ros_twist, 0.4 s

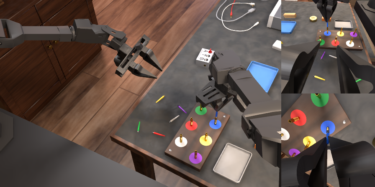R 439 -200 99, -1 -1 -100, 89 -46 -1, 3. L 442 4 171, -2 -88 -47, -97 14 -21, 28. Camera -135 -346 853, 53 39 -75, 48 -87 -11

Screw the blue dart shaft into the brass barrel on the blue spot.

right_twist: {linear: {x: 0.000, y: 0.001, z: 0.000}, angular: {x: -0.01, y: -0.01, z: -0.77}}
right_gripper: {position: 0.018}
left_twist: {linear: {x: 0.000, y: 0.000, z: 0.000}, angular: {x: 0.00, y: 0.00, z: 0.00}}
left_gripper: {position: 0.028}
